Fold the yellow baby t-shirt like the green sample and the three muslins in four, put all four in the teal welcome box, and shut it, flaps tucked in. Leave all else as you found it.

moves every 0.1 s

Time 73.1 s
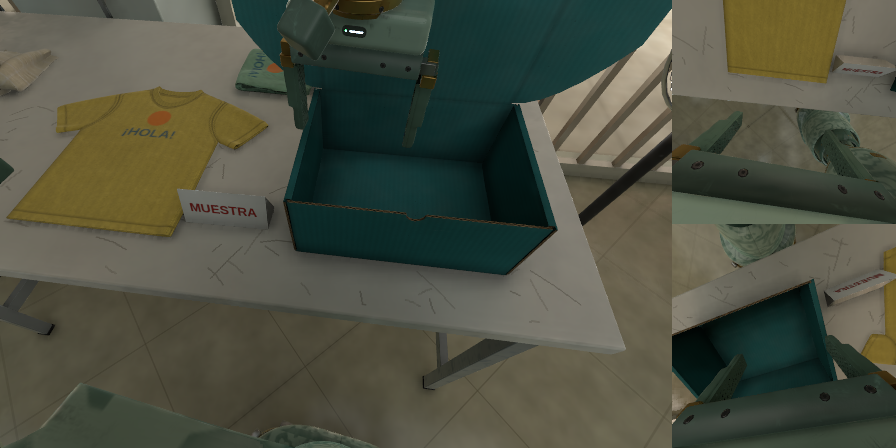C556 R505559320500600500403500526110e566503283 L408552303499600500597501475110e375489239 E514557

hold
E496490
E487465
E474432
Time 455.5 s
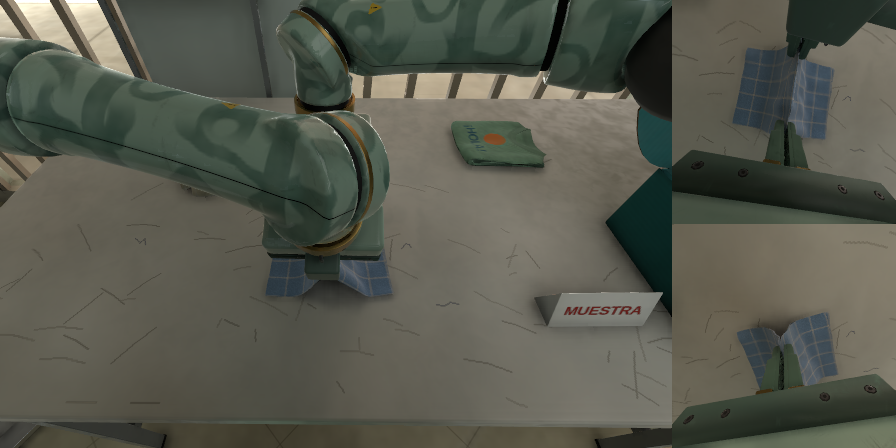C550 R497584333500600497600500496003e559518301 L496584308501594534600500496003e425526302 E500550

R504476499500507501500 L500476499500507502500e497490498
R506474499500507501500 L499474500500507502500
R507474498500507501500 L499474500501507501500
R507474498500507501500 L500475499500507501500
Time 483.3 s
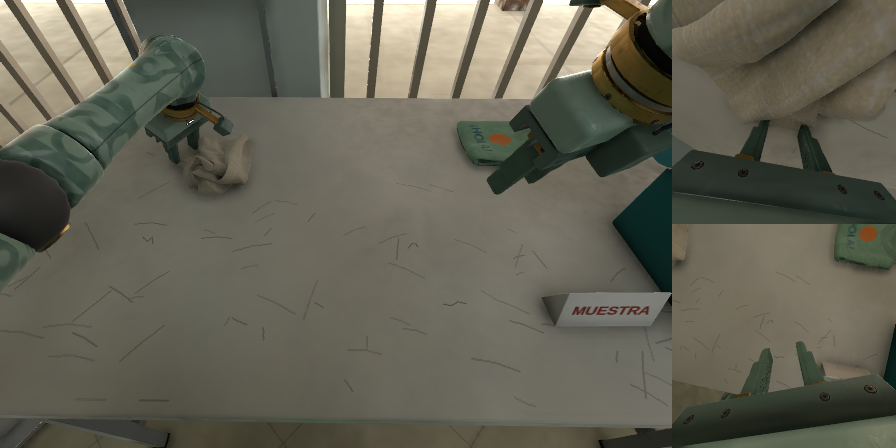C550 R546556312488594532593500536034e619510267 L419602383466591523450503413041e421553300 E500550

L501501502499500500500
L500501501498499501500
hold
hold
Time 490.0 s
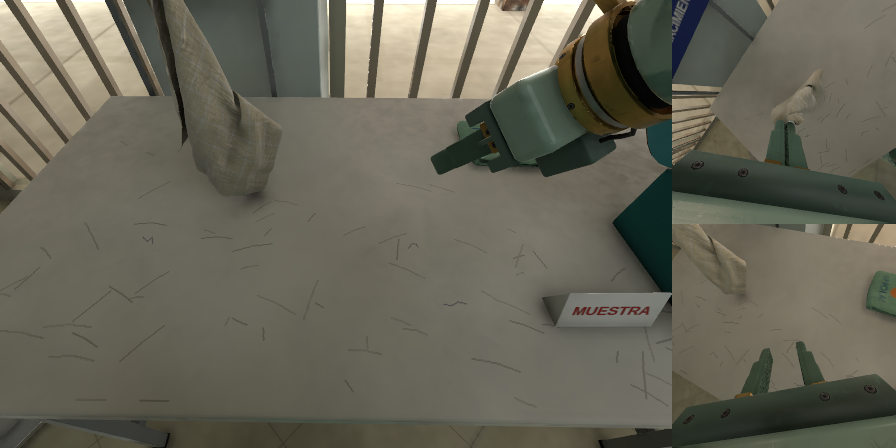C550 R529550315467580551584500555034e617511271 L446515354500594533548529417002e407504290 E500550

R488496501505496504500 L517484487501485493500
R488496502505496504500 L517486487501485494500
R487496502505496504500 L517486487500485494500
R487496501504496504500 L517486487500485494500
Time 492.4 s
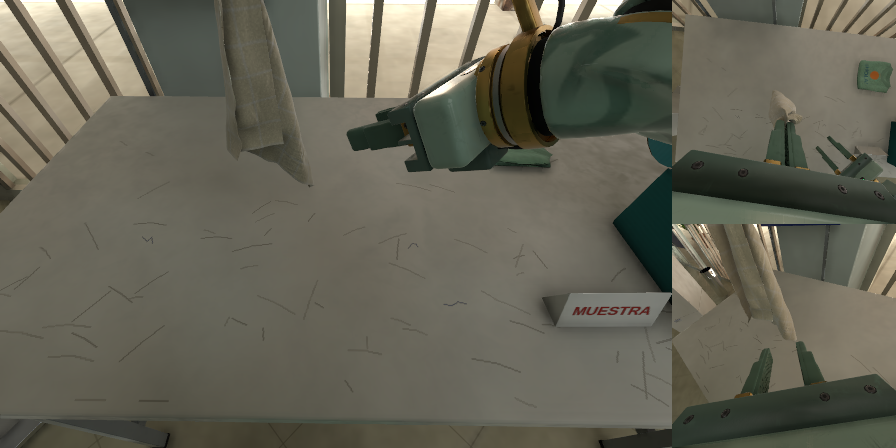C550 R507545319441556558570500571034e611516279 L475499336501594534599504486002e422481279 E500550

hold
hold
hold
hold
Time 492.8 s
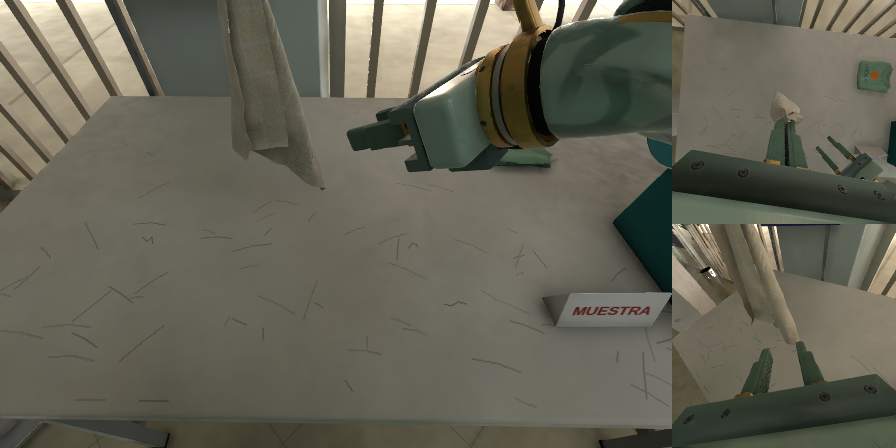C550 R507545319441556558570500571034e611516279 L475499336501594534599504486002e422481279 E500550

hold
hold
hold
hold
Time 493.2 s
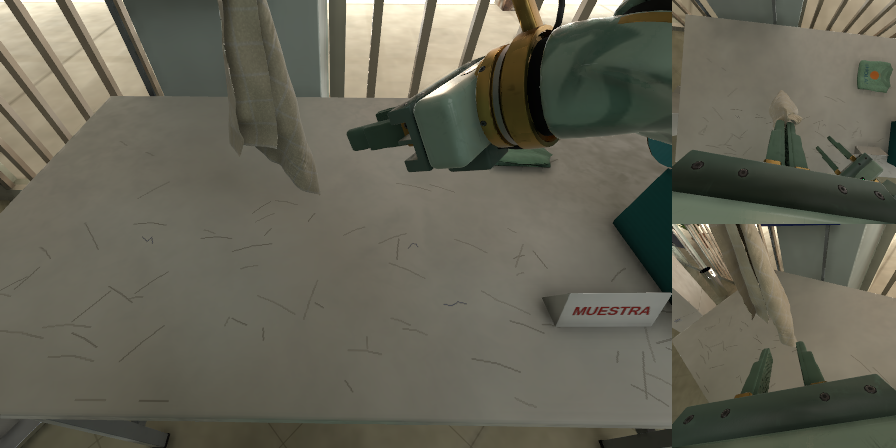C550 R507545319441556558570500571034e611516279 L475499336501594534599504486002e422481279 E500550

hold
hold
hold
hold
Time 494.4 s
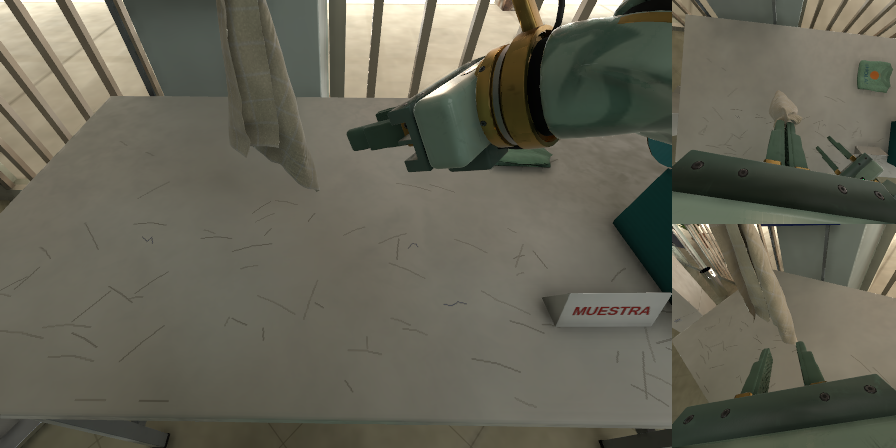C550 R507545319441556558570500571034e611516279 L475499336501594534599504486002e422481279 E500550

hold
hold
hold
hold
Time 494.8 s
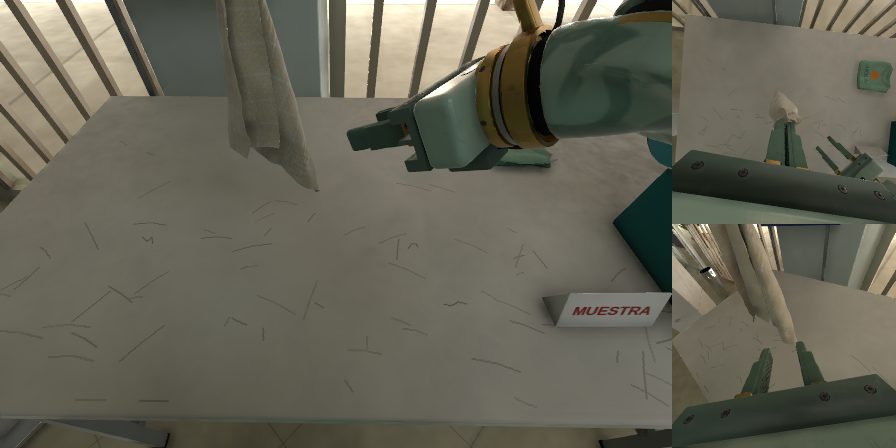C550 R507545319441556558570500571034e611516279 L475499336501594534599504486002e422481279 E500550

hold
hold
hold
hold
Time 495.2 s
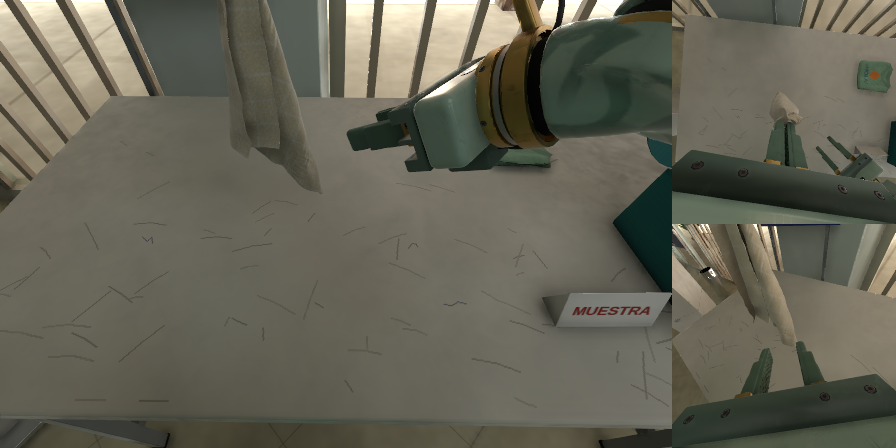C550 R507545319441556558570500571034e611516279 L475499336501594534599504486002e422481279 E500550

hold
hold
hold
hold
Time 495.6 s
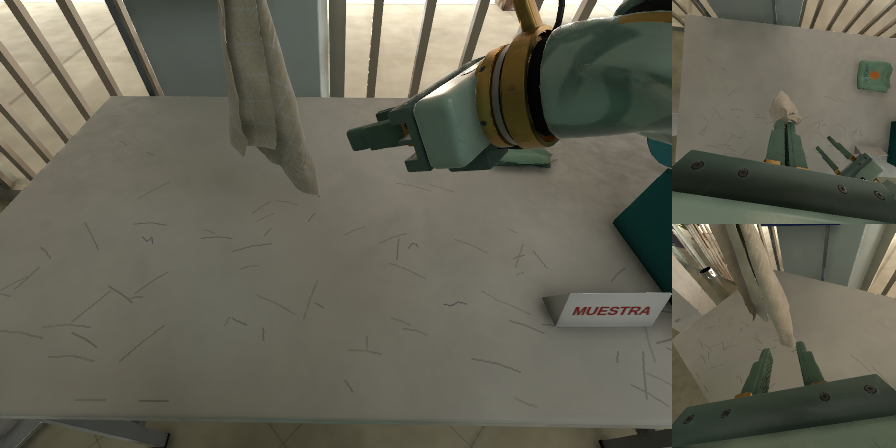C550 R507545319441556558570500571034e611516279 L475499336501594534599504486002e422481279 E500550

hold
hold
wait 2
R495500500501498500500
R490500501501496501497
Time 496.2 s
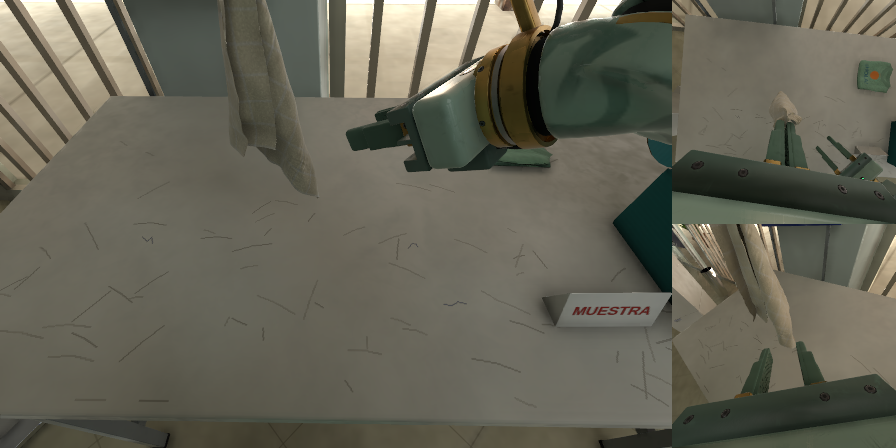C550 R507545319440556557569500572034e611516280 L475499336501594534599504486002e422481279 E500550

R486500502500494501500
R484500502500492501500
R483501502501491501500
R483502502501490501500
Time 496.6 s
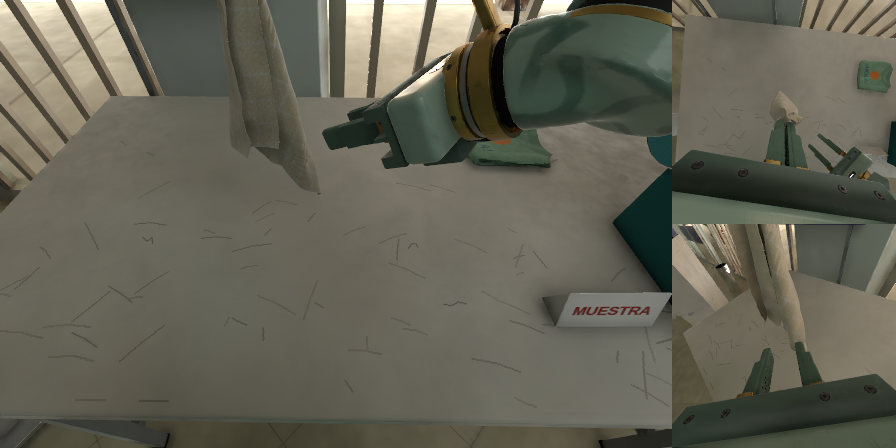C550 R500546320434555551561500579031e608518283 L475499336501594534599504486002e422481279 E500550

R484501503501491501500
R485501503501491501497
R486502503501491500500e492501506
R487502503500491500497e494500505
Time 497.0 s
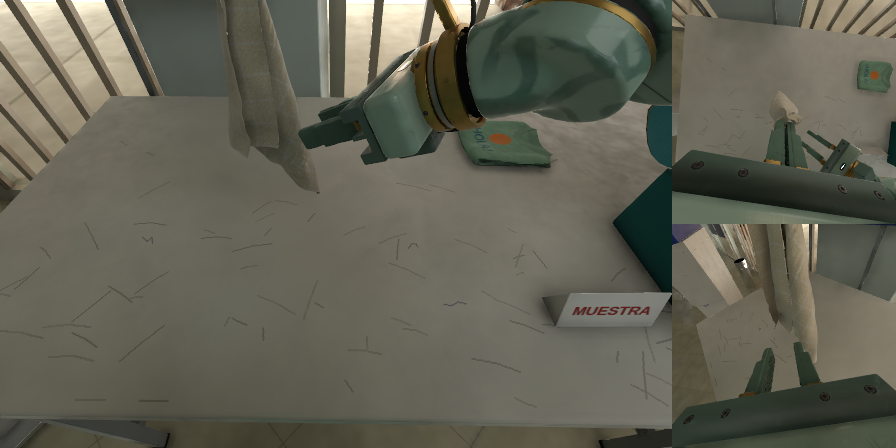C550 R493547322427554541549500587028e604520286 L475500336501594534599504486002e422481279 E500550

R489502503500491501500e494504505
R490503503501491501500e494504505
R490502504501493501500e495504505
R491501504500495501500
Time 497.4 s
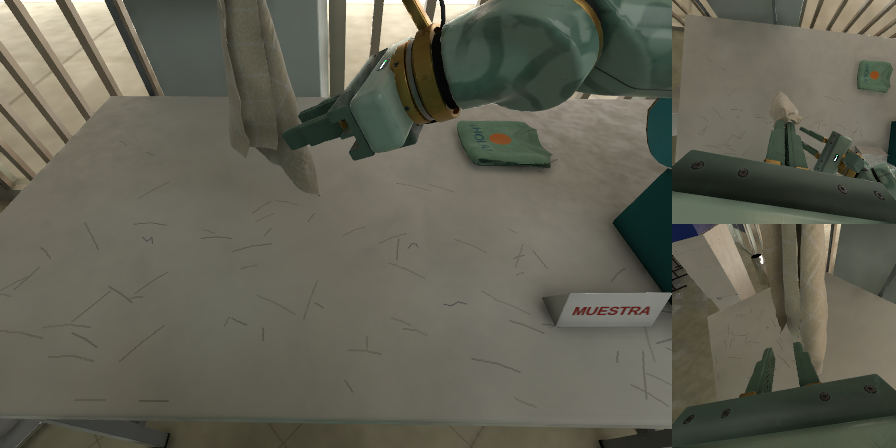C550 R488548324422553532538500593027e601521289 L475500336501594534599504486002e422481279 E500550

R492502503
R493504503
R493504504
R493504504
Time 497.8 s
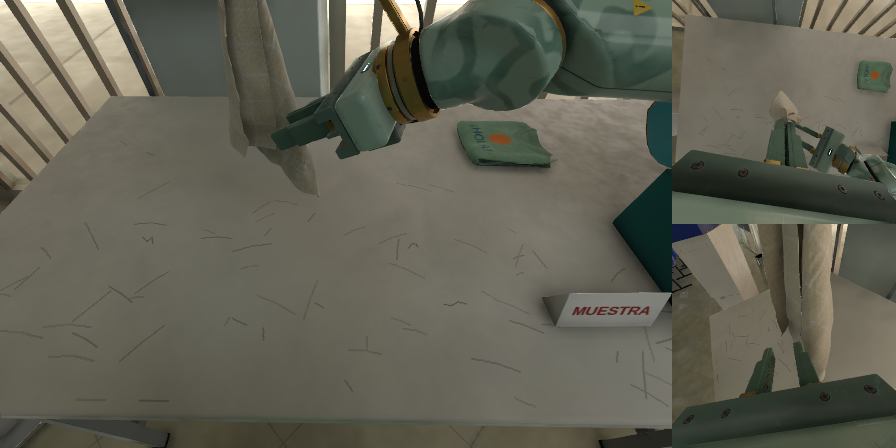C550 R485550326421553530536500593027e598523291 L475500336501594534599504486002e422481279 E500550

R495503504
R496503505
R497503504
R497502504
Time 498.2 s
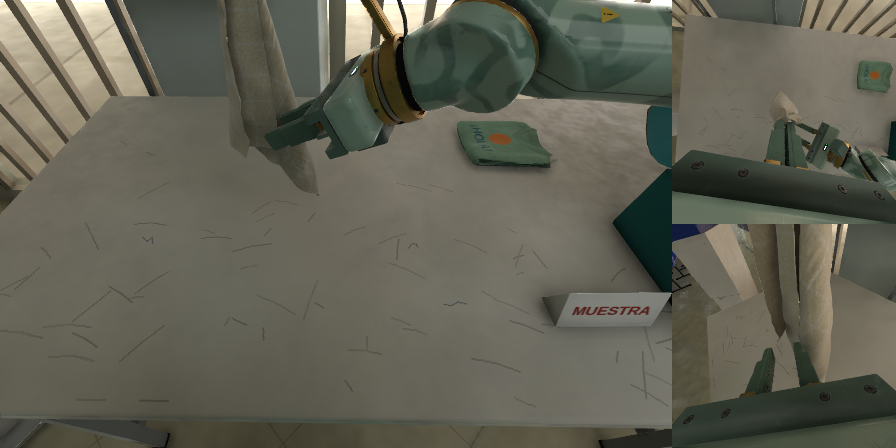C550 R483551328421553530536500593027e596524292 L475500336501594534599504486002e422481279 E500550

R498501504
R498501504
R498501504
R498501504
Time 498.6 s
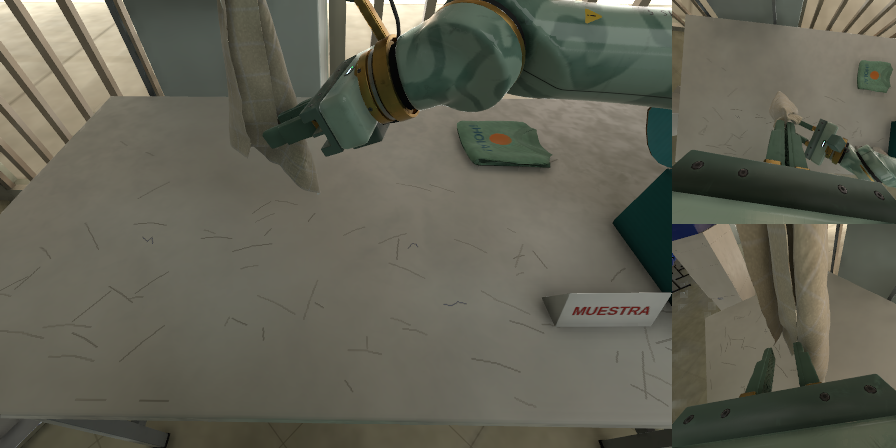C550 R482552330421553530536500593027e595524293 L475500336501594534599504486002e422481279 E500550

R499501503
R500500502
hold
hold
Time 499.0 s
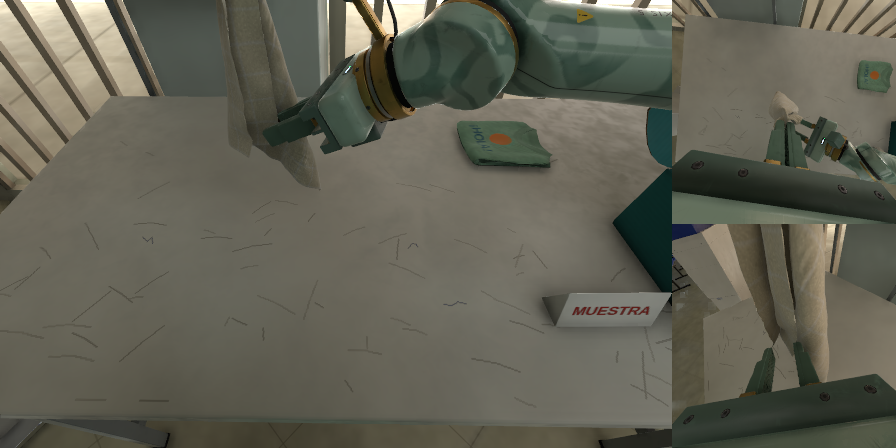C550 R482552331421553530536500593027e594525294 L475500336501594534599504486002e422481279 E500550

hold
hold
hold
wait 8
R501499500
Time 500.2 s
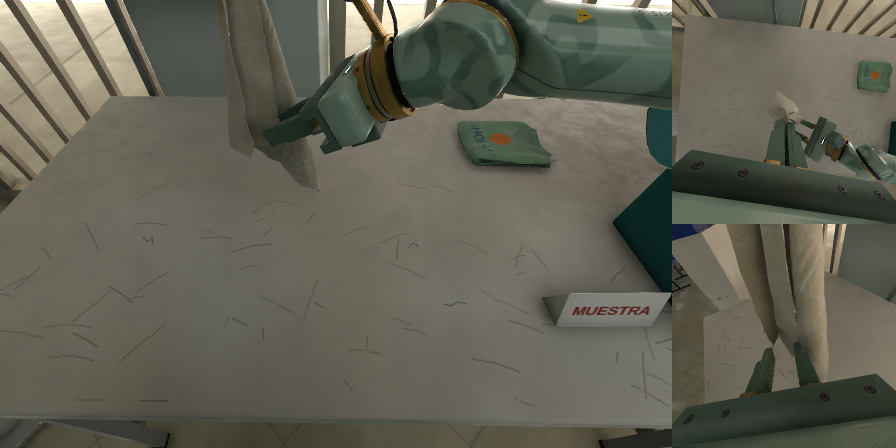C550 R482552331421553530536500593027e594525294 L475500336501594534599504486002e422481279 E500550

R502498500
R503498501
R503498502
R502499503
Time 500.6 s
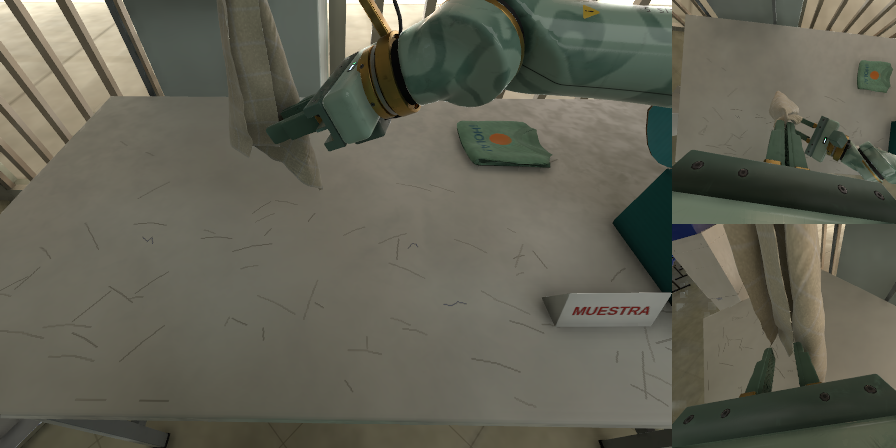C550 R483552332421553530536500593027e595525293 L475500336501594534599504486002e422481279 E500550

R502500503
R502500503
R501501503
R500501503
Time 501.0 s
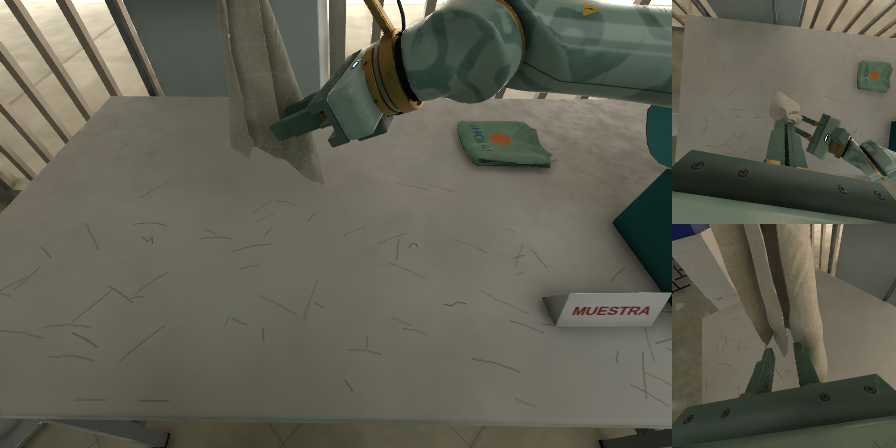C550 R484552334421553531536500593027e595525293 L475500336501594534599504486002e422481279 E500550

R500501502
hold
hold
hold
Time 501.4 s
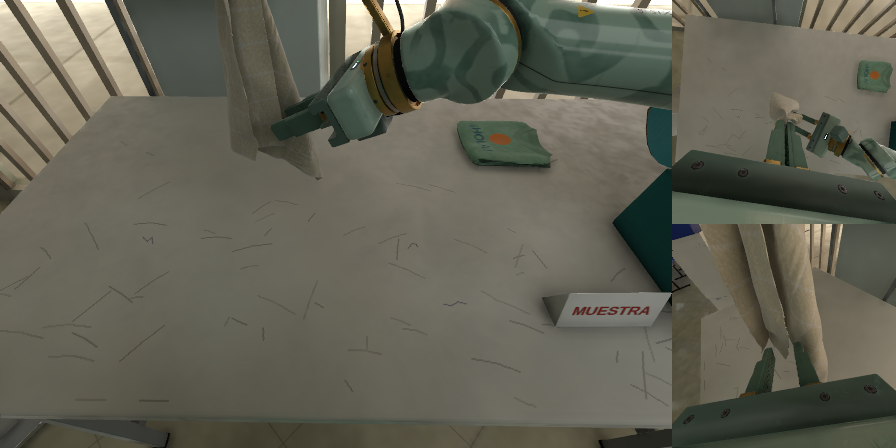C550 R484553334421553530536500593027e595526293 L475500336501594534599504486002e422481279 E500550

hold
hold
hold
hold
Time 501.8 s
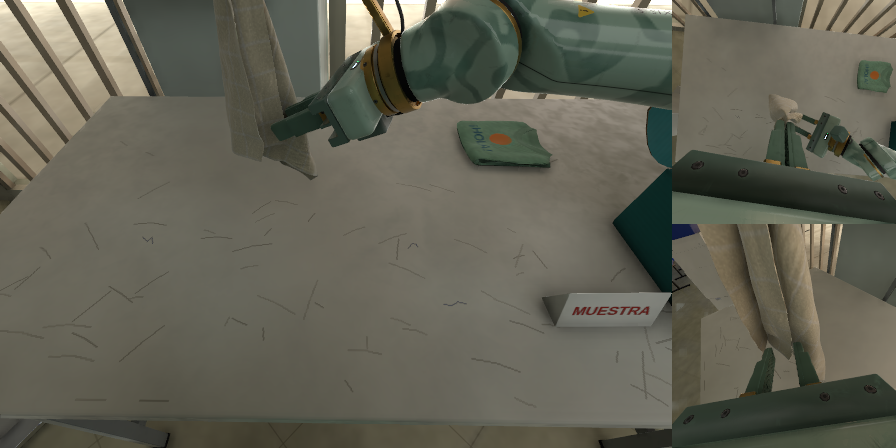C550 R484553334421553531536500593027e595526293 L475500336501594534599504486002e422481279 E500550

hold
hold
R499500500500499500500
R499501501500498500503
R498502502500497499503
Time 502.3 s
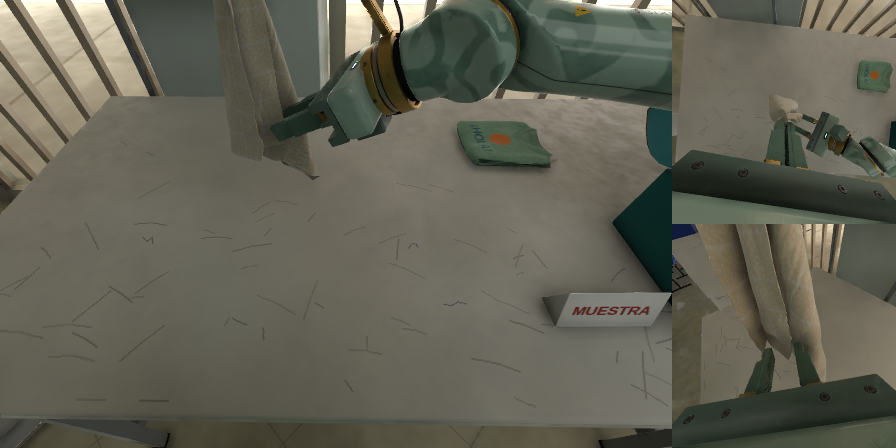C550 R484553335420553529535500594030e595526294 L475500336501594534599504486002e422481279 E500550

R498503502500497499500
R498503501500496500500
R498503500500496500500
R497504500500496500500
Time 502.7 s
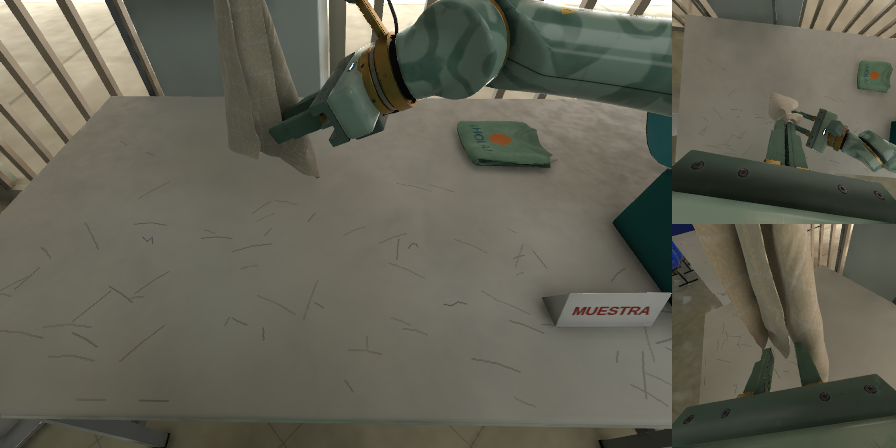C550 R483554336419553525529500596030e593528295 L475500336501594534599504486002e422481279 E500550

R496504500500495500500
R496503499500494500500
R496503499500495500500
R496503499500495500500
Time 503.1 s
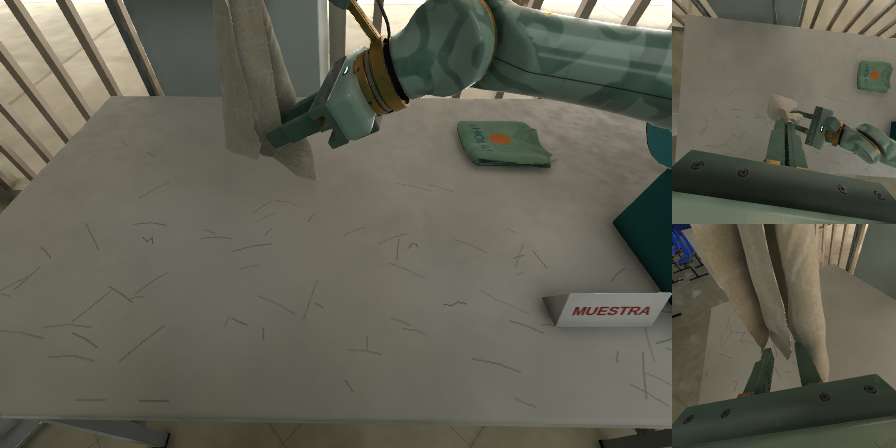C550 R481556336417553518522500598030e591531296 L475500336501594534599504486002e422481279 E500550

R496503499500495500500
R497502499500496500500
R498502499501497500500
hold
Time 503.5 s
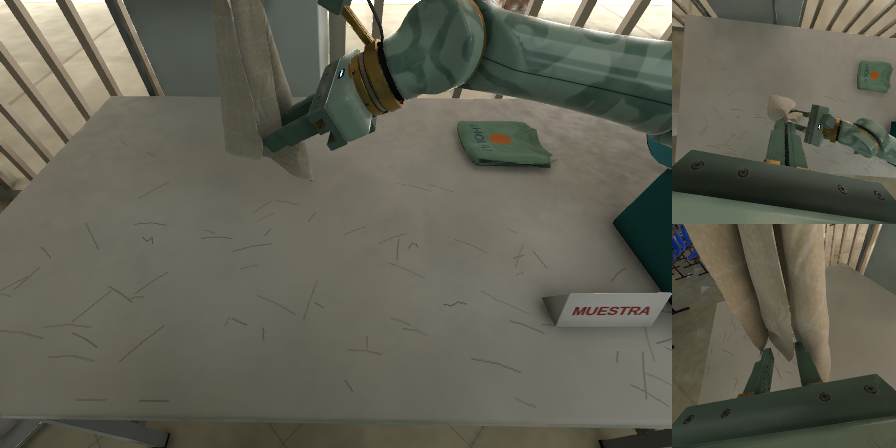C550 R480557336416553513515500599030e590533297 L475500336501594534599504486002e422481279 E500550

hold
hold
hold
hold
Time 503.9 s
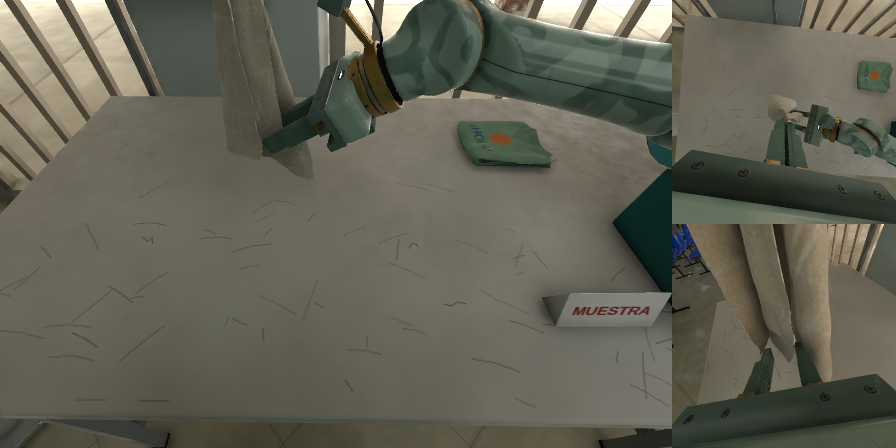C550 R479558336416553513515499599030e590534297 L475500336501594534599504486002e422481279 E500550

hold
hold
hold
hold
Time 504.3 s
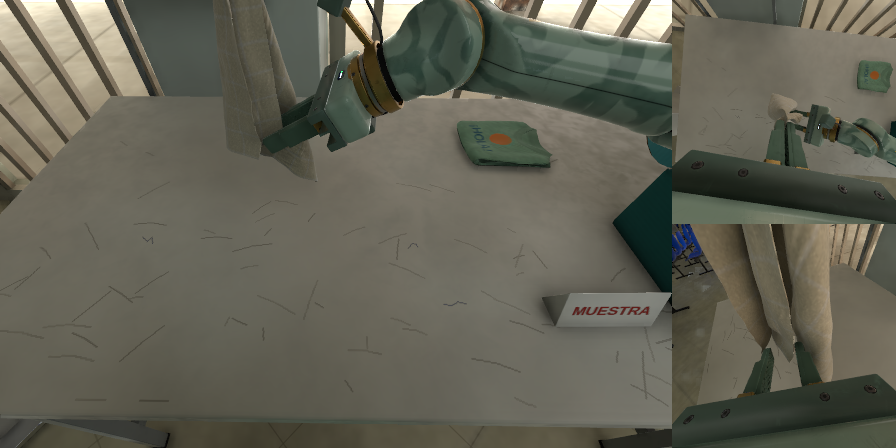C550 R480558336416553513515499599030e590534297 L475500336501594534599504486002e422481279 E500550

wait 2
R498500500
R497501501500500500494
R496502501
R496501502500500500485
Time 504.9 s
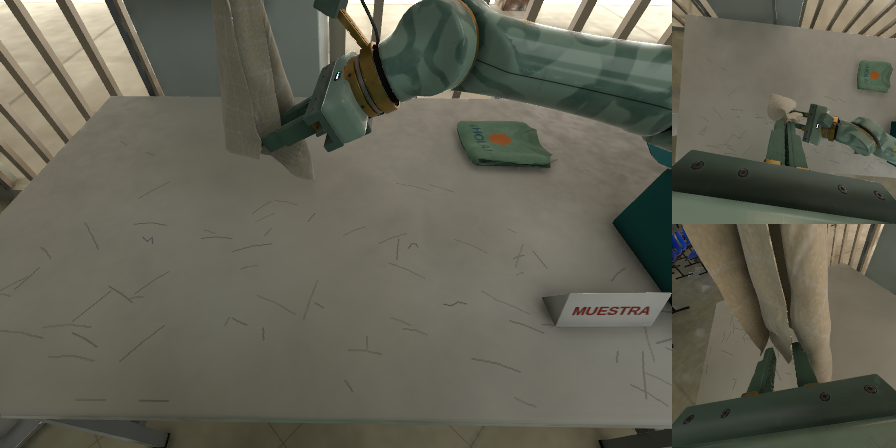C550 R478558336416553513515499599024e589534297 L475500336501594534599504486002e422481279 E500550

R497501502
R499500501
hold
R500499500
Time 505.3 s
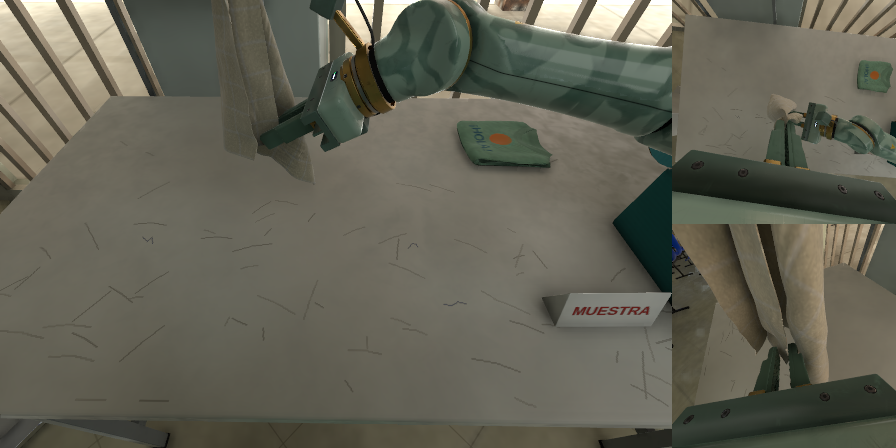C550 R478559337416553513515499599014e588534298 L475500336501594534599504486002e422481279 E500550

R500499500500500500493
R500499500500500500493
R500500499500500500495
hold
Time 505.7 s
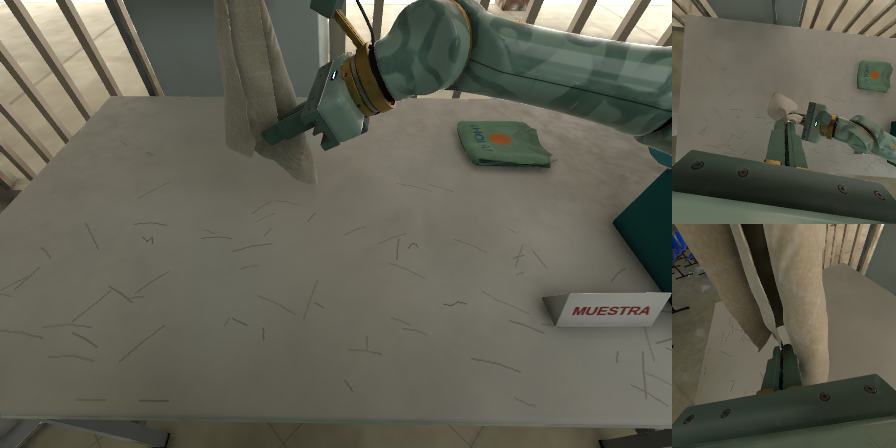C550 R478559337416553513515499599002e588534298 L475500336501594534599504486002e422481279 E500550

hold
hold
hold
hold
hold
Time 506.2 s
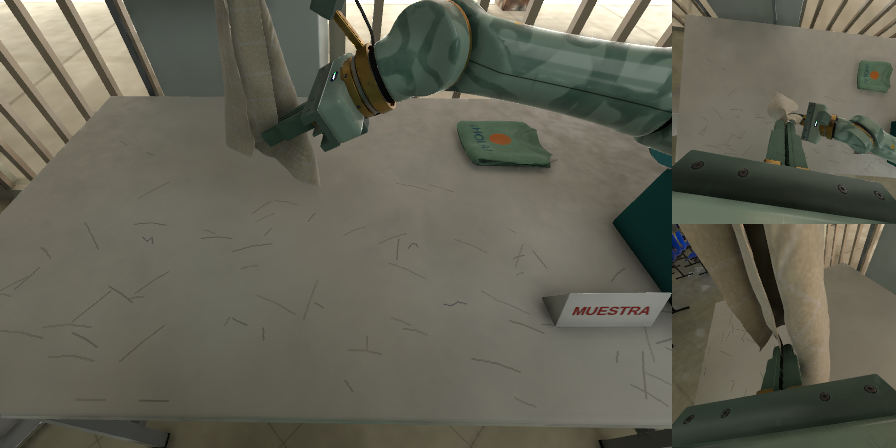C550 R478559337416553513515499599002e588534298 L475500336501594534599504486002e422481279 E500550

hold
hold
hold
hold
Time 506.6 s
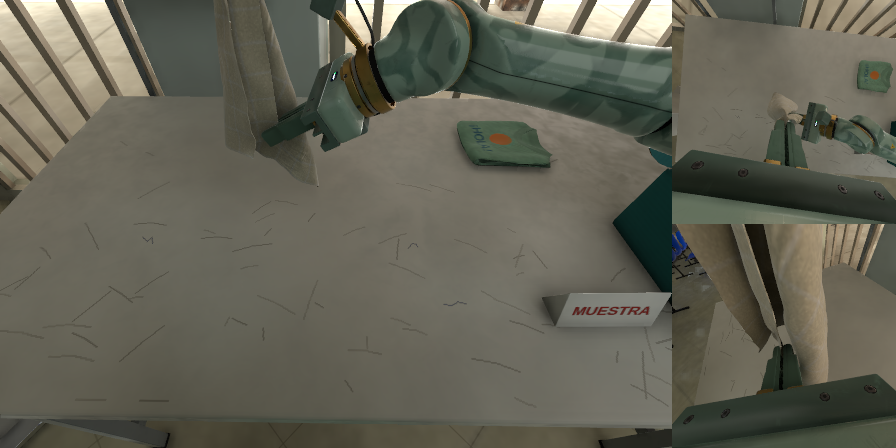C550 R478559337416553513515499599002e588534298 L475500336501594534599504486002e422481279 E500550

hold
hold
hold
hold
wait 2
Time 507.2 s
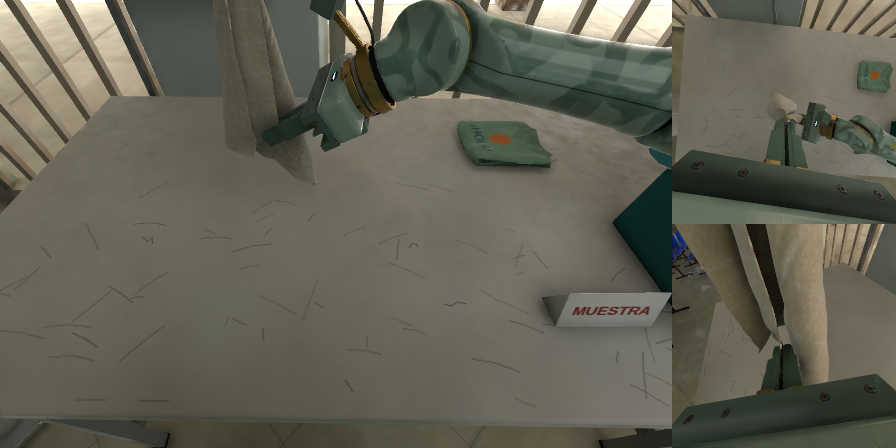C550 R478559337416553513515499599002e588534298 L475500336501594534599504486002e422481279 E500550

R507498498500501498500 L500500499500503501500
R514496496501501496500 L499501499500506503500
R521495494501501495500 L499502498500508504500
R526495493501501494500 L498503498500510504500
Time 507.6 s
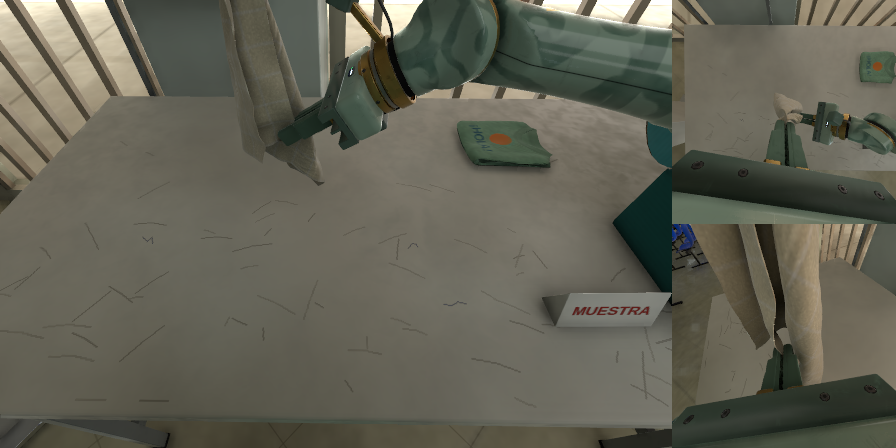C550 R485557335420558515517497599002e592531296 L474500335500594534597508476002e422482279 E500550

R527494493502502493500 L498504499500512504500
R525493494502502492500e515479489 L498504499500512505500
R523493496502501491500 L498504499500512505500
R522493498502501491500 L499504499500513505500
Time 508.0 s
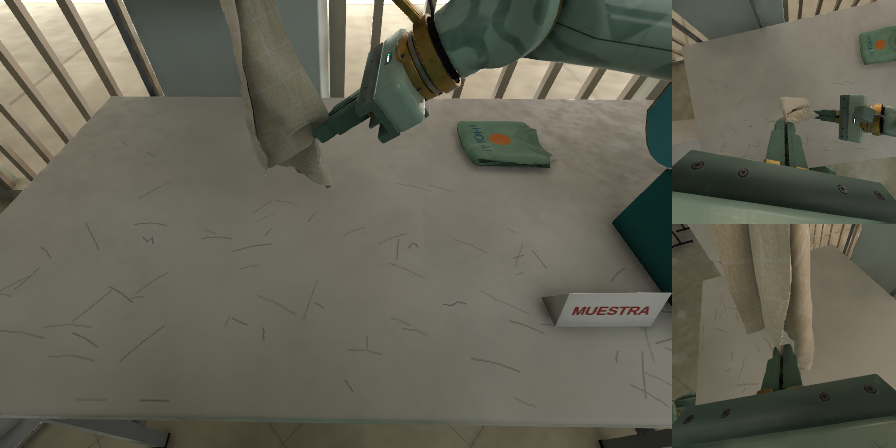C550 R496555333428566519519492598002e599524291 L473503336500594534590515458002e420484281 E500550

R521493499502500491500 L498505499500513505500
R520493500503500491500 L498505499501512505500
R519492500503500490500 L499506499501512505500
R517492499503500490500 L499506499501513505500
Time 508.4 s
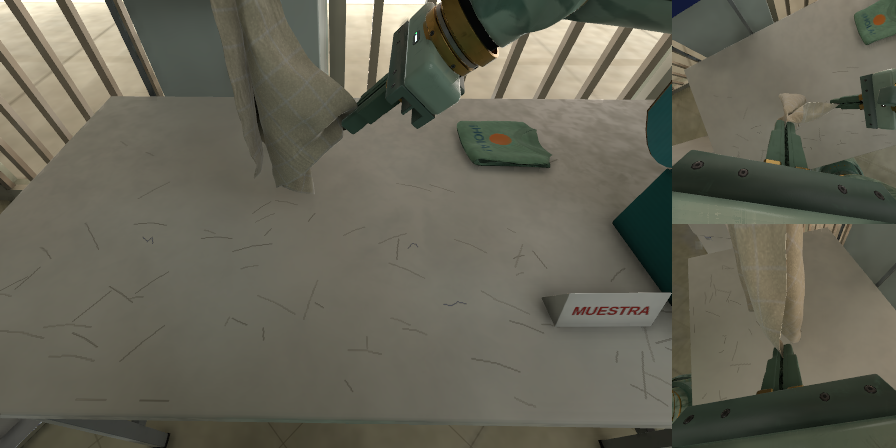C550 R504551333437575522517486597002e602517288 L473505335500594535579522442002e418487283 E500550

R517492499503500491500 L498506499501513505500
R517492499503500491500 L498507499501513505500
R516491500503500490500 L499507499501513505500
R515490500504500490500 L499507499500512505500
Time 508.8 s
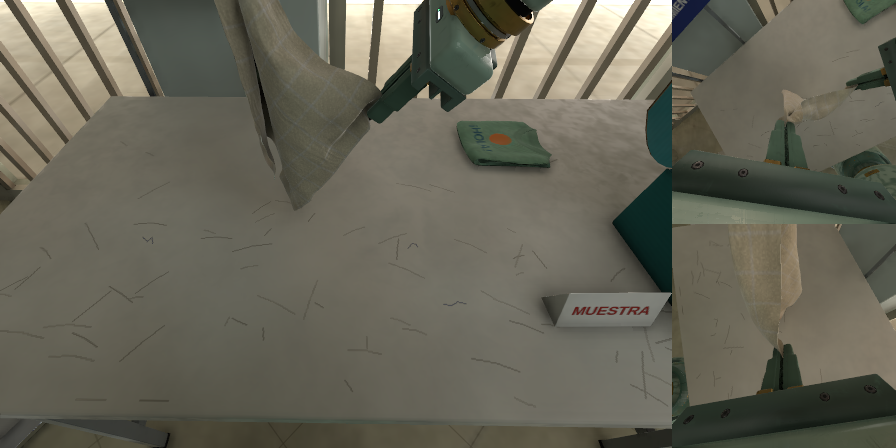C550 R511548333448582525515479597002e602511285 L472508335500593537564529428002e416490285 E500550

R515490499504501490500 L499507499500512505500
R516489499503501490500 L499507499501513505500
R516488500503501489500 L499507499502513505500e495513507
R516488501504501489500 L498508499501512505500
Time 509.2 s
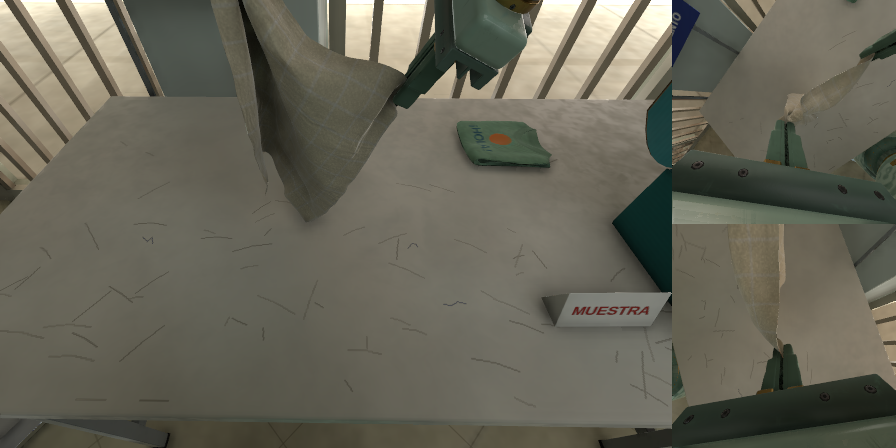C550 R518543333462587530512472595002e602504282 L472512335500592538547534418002e414495288 E500550

R515487501504501489500 L499508500501512505500
R515486501504501489500 L499508499501512505500
R514484501504501489500 L499508499501512505500
R513483501503501488500 L499508499501513505500
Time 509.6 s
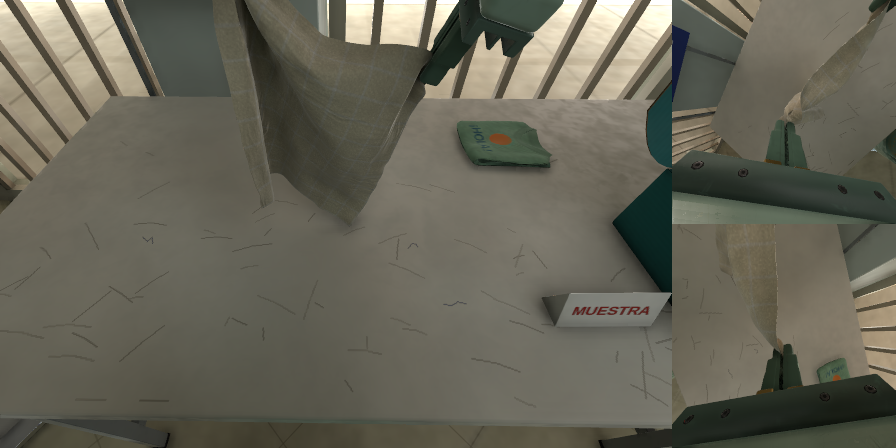C550 R525537334477590536508465593002e600497278 L471516335500592540528538412002e412499290 E500550

R511481501503502488500 L499509499501513505500
R510479501504502488500 L498510499501512506500e493506500
R509477501504502487500 L498510499501512506500
R508475501503502487500 L499509499501511505500
